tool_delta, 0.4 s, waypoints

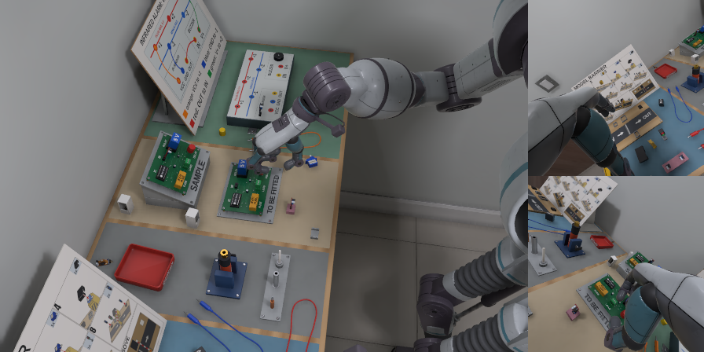R 23 1018 861, -1 100 -1, -97 -2 -23, 21, tips 24 27 134, 26 83 135, 9 54 93. L -21 834 209, 0 100 0, 97 0 -23, 119, tips 21 13 152, 30 -130 154, 6 -130 154. Base. Camera 1091, 0 77 64, 100 0 0

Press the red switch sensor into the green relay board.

R515491501500499515487t500509500i500494500m500500499 L500500500 B500500500
